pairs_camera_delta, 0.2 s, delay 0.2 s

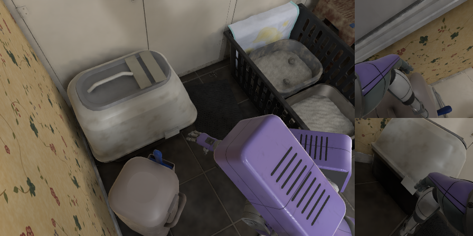R 99 140 1394, -30 26 92, -73 -68 -5, 96, tips 15 -12 123, 21 106 124, 4 107 126, -13 108 122. L -23 419 883, -22 -89 40, 97 -24 2, 96, tips 15 12 123, 21 -106 124, 4 -106 125, -13 -107 122. Camera 1493, 1 -50 -87

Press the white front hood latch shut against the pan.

R: position x=+18 y=-10 z=-16 rotation rx=-0.1 ry=-0.2 rz=+0.0 thumb thumb_x=+0 thumb_y=+0 thumb_z=+0 index index_x=+0 index_y=+0 index_z=+0 middle middle_x=+0 middle_y=+0 middle_z=+0 ring ring_x=+1 ring_y=-1 ring_z=+0 | L: position x=+0 y=+0 z=+0 rotation rx=+0.0 ry=+0.0 rz=+0.0
